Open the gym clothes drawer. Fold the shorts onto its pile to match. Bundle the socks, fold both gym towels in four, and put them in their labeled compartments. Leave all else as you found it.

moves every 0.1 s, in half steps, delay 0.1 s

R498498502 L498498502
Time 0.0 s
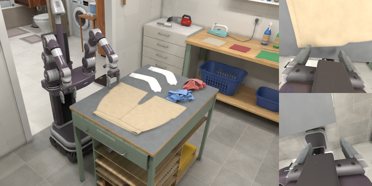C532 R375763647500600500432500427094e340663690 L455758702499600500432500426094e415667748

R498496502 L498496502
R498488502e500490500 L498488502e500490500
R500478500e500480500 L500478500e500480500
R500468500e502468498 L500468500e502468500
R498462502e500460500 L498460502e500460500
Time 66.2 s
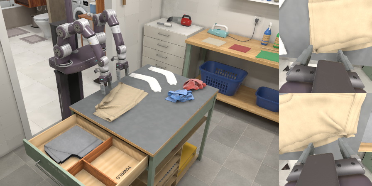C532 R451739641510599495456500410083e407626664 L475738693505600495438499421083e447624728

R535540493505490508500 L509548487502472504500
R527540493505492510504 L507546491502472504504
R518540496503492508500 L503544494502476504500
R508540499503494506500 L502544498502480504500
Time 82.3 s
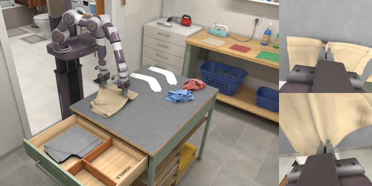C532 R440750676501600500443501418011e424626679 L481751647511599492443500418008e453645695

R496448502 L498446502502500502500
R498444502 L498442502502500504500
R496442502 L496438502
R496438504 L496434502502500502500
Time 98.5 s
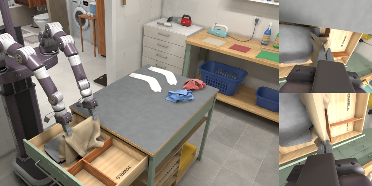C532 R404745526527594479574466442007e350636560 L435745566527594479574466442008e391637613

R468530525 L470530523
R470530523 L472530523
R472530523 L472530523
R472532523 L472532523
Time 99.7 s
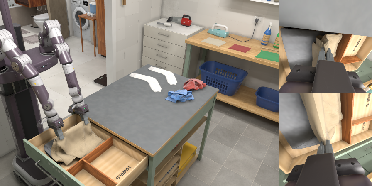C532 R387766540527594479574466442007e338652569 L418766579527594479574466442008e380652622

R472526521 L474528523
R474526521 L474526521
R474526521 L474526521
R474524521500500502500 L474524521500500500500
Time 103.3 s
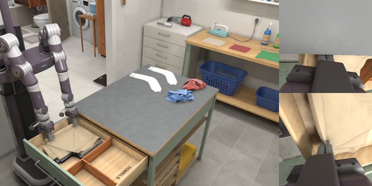C532 R362788562514598489578482440008e334665576 L393788601514598489577482439008e372666627

hold
L498498502
R496500502500500502506 L496498502500500500506
R494498503
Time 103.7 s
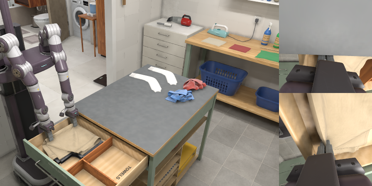C532 R362788562514598489577482439008e334665576 L393788601514598489578482440008e372666627

R496496502502500502522 L496498504502500502526
R498494502502500502500 L496496504502500504500
R500494502505500506500 L498494500505500506500
R502488500507500509500 L502488498507500509500
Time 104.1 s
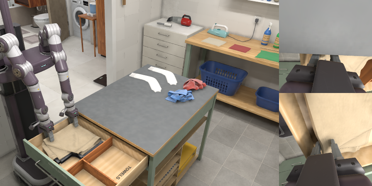C532 R361788562513599490578484439036e335664576 L392788602513599490578484440037e373665626

R504476498509500513503 L504476498509500513500
R507464493511500513500 L507464493511500513500
R507460493511500513500 L508460495511502513503
R502472498 L502472498
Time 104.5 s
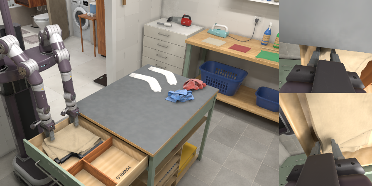C532 R363784562505600496579494438039e347658569 L393784601505600496579494439037e382658615

L498488502502500504500
R498496502
hold
R498498500
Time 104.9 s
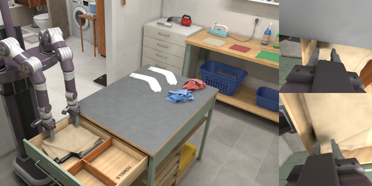C532 R363781561502600499579498438039e353654566 L394780601501600499579499438040e387654609

Le493504509
Le488506517
Le488506517
Le488506517
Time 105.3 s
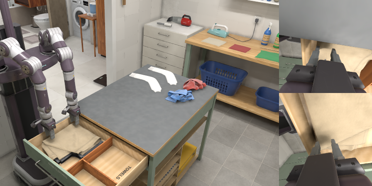C532 R363781561501600499579498438039e353654566 L394781600501600499579499438040e387654610

Le488506517
Le488506517
Le488506517
Le488506517
Le488506517
Le488506517
Le488506517
R498498500e496502502 Le488506517
Re490502505 Le488504517
R502482496503500506500e500488496 L502482500504500504500e495490513
R505462493507502511505e557460468 L506462497509502509504e501472510
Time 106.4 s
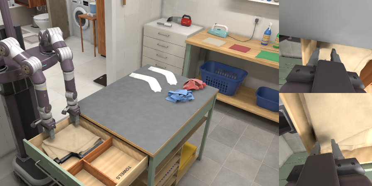C532 R363780561501600499579498438039e353654566 L394780601501600499579499438040e387654610

R507448493507514509500 L505446493507514511500
R502438496505528506507 L505436489501528510507
R501430492500536500500 L512430495498536502500
R499434492498538498504e490438499 L515432505498538498503
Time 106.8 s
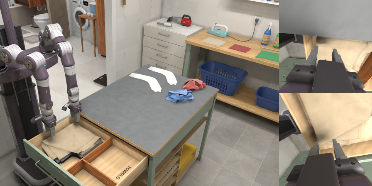C532 R365770559498600502570503429047e360644561 L396770599497600502570503429049e388646611

R497434492496538498500 L517432506498538498500
R497434490496538500503 L517434506498538498504
R495438492498538500500 L515438509498538498500
R493444495498538500500 L513444509498538498500
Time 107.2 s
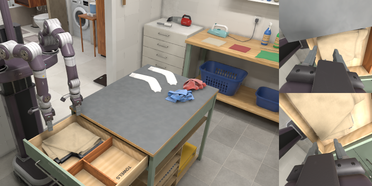C532 R366756556500600500548500412054e358630561 L400756600499600500548501412056e388633614

R494450497500538500500 L509450509500538498500
R492456497500538500504e422476529 L505452510500536500504e498460516
R494458497500538502500 L505454510500536500500
R490460501502536504500e423482531 L505458512502538500500e494468519
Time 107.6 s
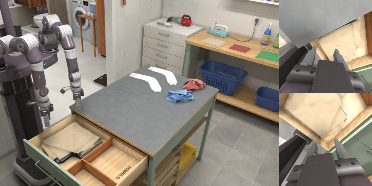C532 R365746555502600498522498402058e355620561 L402746602500600499523499403060e388622618

R494456499504536504500 L507456509502538500500
R490460501505538506504e424486527 L503462512502536500504e494472519
R494458499507540505500 L507458509500536500500
R492466501507538505500e422494527 L503464514500538500500e494474521
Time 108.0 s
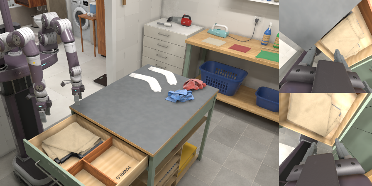C532 R364737555502600496495497400062e352611563 L404737604500600500495500400064e387614622

R496464498506538503500 L507462509500538500500
R487460507508544501504 L501470512502538500504
R485448511506548497500 L501464510500538500500
R487464507502544500500 L501470512500536500500
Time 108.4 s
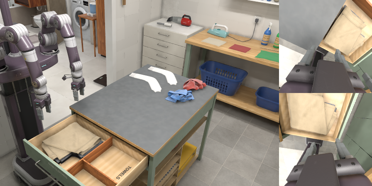C532 R364729554500600500469500405066e343608566 L405729606500600500468500405068e386608626

R494474499500538500500 L505474512502536500500
R498478496500536500503 L507478509502536500503
R496482498500530500500 L503482508500530500500
R494486503500522500500 L499488508500522500500
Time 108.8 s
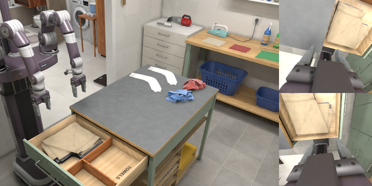C532 R363724554500600500444500417069e337603567 L406724608500600500444500417071e385604629

R494492503500514500500 L497492506500512500500
hold
hold
hold
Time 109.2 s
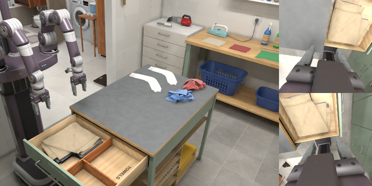C532 R362723554500600500437500422069e337602568 L406723609500600500438500422071e384602630

hold
hold
B500504500
B500511500
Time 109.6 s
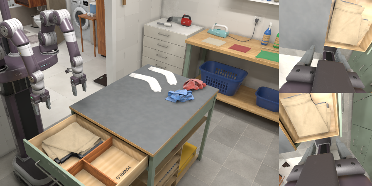C532 R362723554500600500437500422069e337602568 L406723609500600500438500422071e384602630

B500521500
B500531499
B500541499
B500549499
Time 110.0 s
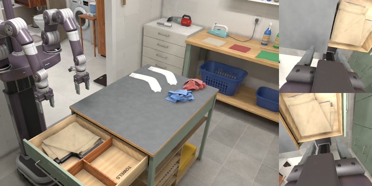C532 R368723561500600500437500422069e341602574 L411723616500600500438500422071e389602636

B500556500
B500562499
B500566499
B500569499
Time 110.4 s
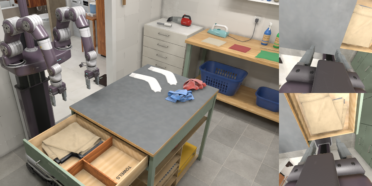C532 R383723580500600500437500422069e355602592 L426723635500600500438500422071e403602654

B500571499
B501572499
B501571499
B500568499
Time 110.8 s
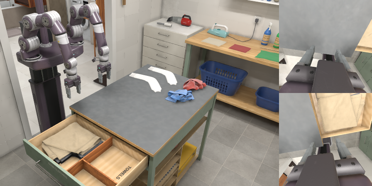C532 R401723604500600500437500422069e373602615 L445723658500600500438500422071e421602676

B500564499
B500559499
B500552499
B500545500
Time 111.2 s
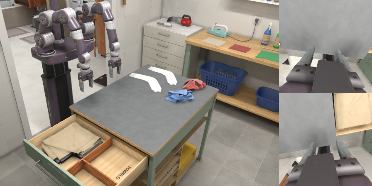C532 R418723625500600500437500423069e390602636 L462723679500600500437499422071e438602698

B500537500
B500528500
B500517499
B500508500
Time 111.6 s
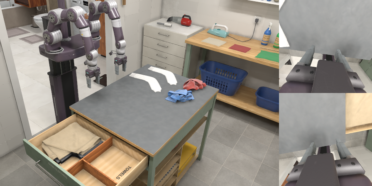C532 R427723636500600500437500423069e400602649 L471723690500600499437499422071e448602710

B501506500
B502511500
B503521500
B504531500
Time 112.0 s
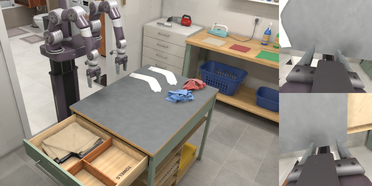C532 R428723637501600500437501423069e403602651 L472723691500600500437500422071e451602713

B506541500
B508549500
B508555500
B509560500
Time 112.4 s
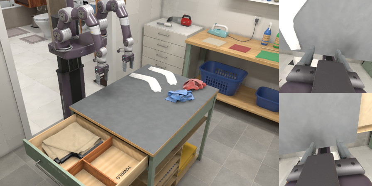C532 R442723650500600500437500423069e415602663 L486723705500600500437500422071e463602724

B510564500
B510568500
B510570500
B511571500
